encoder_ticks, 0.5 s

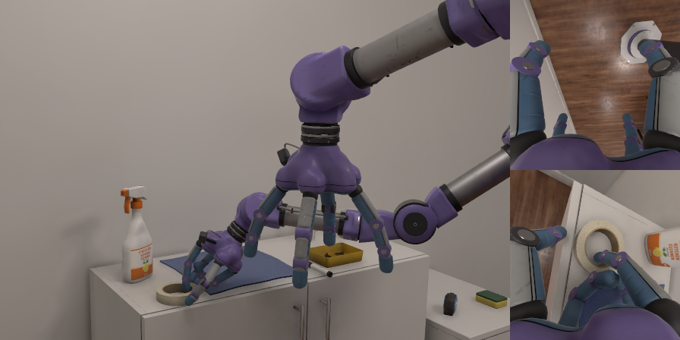R joints 46 -9 49 24 -68 90, 878 -96 26, 58 23 -78, 37 -93 0, 139, tips 0 -80 179, 10 0 179, 0 79 179, 26 0 113. L joints -4 134 120 -74 78 -89, 444 405 314, 0 0 -100, 0 -100 0, 195, tips 0 110 179, 110 0 179, 0 -110 179, -110 0 179. Camera 247 1355 618, 30 -94 -17, -95 -30 1
2567,1949,2606,2326,1275,3067,139,0,-80,179,10,0,179,0,79,179,26,0,113,2001,3572,3409,1208,2936,1033,195,0,110,179,110,0,179,0,-110,179,-110,0,179

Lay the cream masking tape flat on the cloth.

2659,1946,2441,2303,1367,3042,140,0,-80,179,10,0,178,0,79,179,26,0,114,2001,3573,3409,1209,2936,1033,195,0,110,179,110,0,179,0,-110,179,-110,0,179
